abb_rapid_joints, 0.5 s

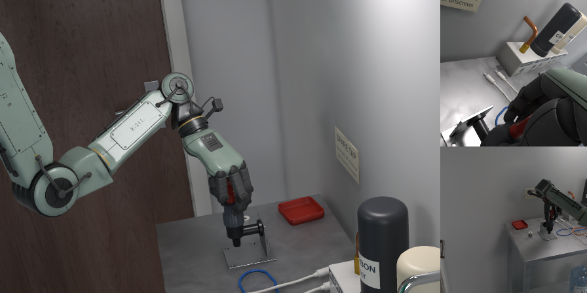R joints -40 6 104 -40 -109 83, 482 174 136, 1 0 -100, 55 -83 1, 30, tips 20 32 148, 31 79 150, 8 81 150, -13 48 80. Torso joints 822. Camera 467 -1143 821, 1 92 -39, 99 -6 -12
MoveAbsJ [-40.2,5.7,104.0,-39.9,-108.9,83.1], vmax, fine, tool0;
g_MoveTo 29.7;
Set_thumb [19.9,31.6,148.4];
Set_index [30.7,79.4,149.9];
Set_middle [8.4,81.3,150.0];
Set_ring [-13.2,48.4,79.6];
Set_torso [821.8];

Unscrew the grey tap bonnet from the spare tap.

MoveAbsJ [-39.7,2.5,107.8,-38.5,-103.2,73.8], vmax, fine, tool0;
g_MoveTo 11.6;
Set_thumb [21.0,45.1,144.9];
Set_index [29.8,73.2,148.1];
Set_middle [8.0,73.0,147.0];
Set_ring [-13.2,48.4,75.6];
